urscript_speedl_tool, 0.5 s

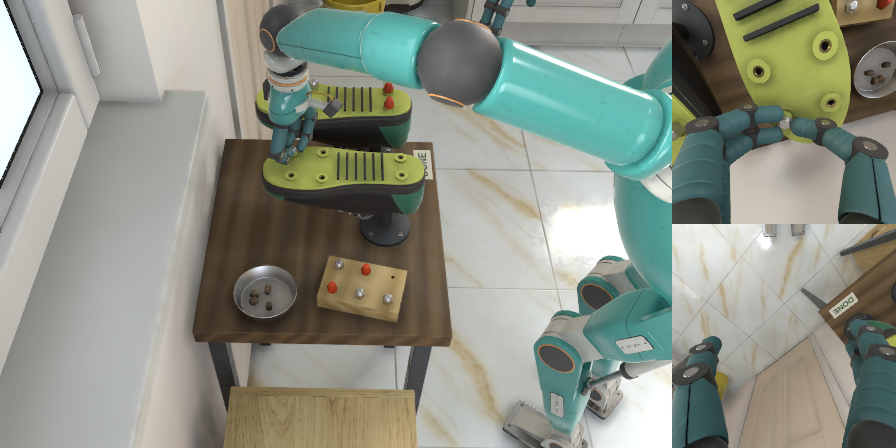R 313 712 1064, 0 100 0, -65 0 -76, 126, tips 0 -75 146, 12 74 147, -12 74 147. L -67 807 820, 0 100 0, -40 0 -92, 6, tips 0 15 130, 12 -9 131, -12 -8 131. Base. Camera 971, 0 77 64, 100 -1 0

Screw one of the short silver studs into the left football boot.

speedl(in_tool([0.000, 0.000, 0.000, 0.00, 0.00, 0.00]), a=5) # right
rq_move(0) # right
set_thumb([0.000, 0.000, 0.000]) # right
set_index([0.000, 0.000, 0.000]) # right
set_middle([0.000, 0.000, 0.000]) # right
speedl(in_tool([-0.002, -0.001, 0.001, 0.00, -0.01, 2.05]), a=5) # left
rq_move(255) # left
set_thumb([0.000, -0.015, -0.004]) # left
set_index([0.000, 0.009, -0.002]) # left
set_middle([0.000, -0.001, -0.002]) # left
set_base([0.000, 0.000, 0.000])
